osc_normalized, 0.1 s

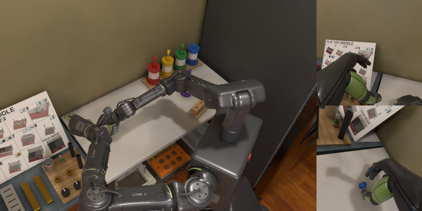R 579 -23 882, 0 0 -100, 98 22 0, 35, tips 15 22 124, 24 72 125, 6 72 125, -10 40 66, -21 39 60. L 606 95 1085, 39 -52 -76, -92 -25 -30, 80, tips 15 1 124, 23 -95 125, 6 -94 125, -10 -40 66, -22 -39 60. Base. Camera -28 694 2148, 28 -60 -75, -88 -48 5

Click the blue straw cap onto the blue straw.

[0.001, 0.002, -0.042, 0.000, 0.000, 0.000, 0.38, 0.001, 0.010, 0.000, 0.000, -0.018, 0.000, 0.000, -0.018, 0.000, 0.000, 0.000, 0.000, 0.000, 0.000, 0.000, 0.000, 0.000, 0.000, 0.000, 0.000, 0.000, -0.68, 0.000, 0.000, 0.000, 0.000, 0.000, 0.000, 0.000, 0.000, 0.000, 0.000, 0.000, 0.000, 0.000, 0.000, 0.000, 0.000, 0.000, 0.000]
